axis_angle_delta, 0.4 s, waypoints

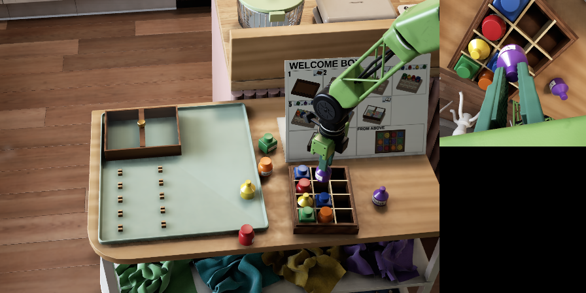R 655 -82 124, 0 0 -100, -8 -100 0, 14. Base. Camera 263 1064 1436, 37 -58 -72, -84 -54 0

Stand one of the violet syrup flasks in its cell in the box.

position: 0.0 0.0 0.1; rotation: -0.98 -0.16 -0.06 0.1; gripper: 0.0
base: 0.0 0.0 -0.6
